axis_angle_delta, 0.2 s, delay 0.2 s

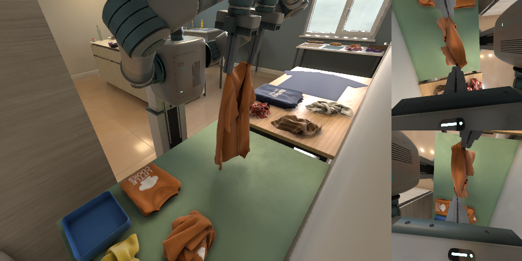R 414 -83 512, -14 -1 -99, 99 0 -14, 2. L 415 72 512, -14 0 -99, -99 -1 14, 2. Base. Camera 782 -616 699, -59 57 -57, 72 70 -4

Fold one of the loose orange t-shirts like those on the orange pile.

right position: 0.0 -0.2 -0.1; rotation: -0.05 0.99 -0.14 0.1; gripper: 0.0
left position: -0.1 -0.1 0.0; gripper: 0.0
base: 0.0 0.0 0.0
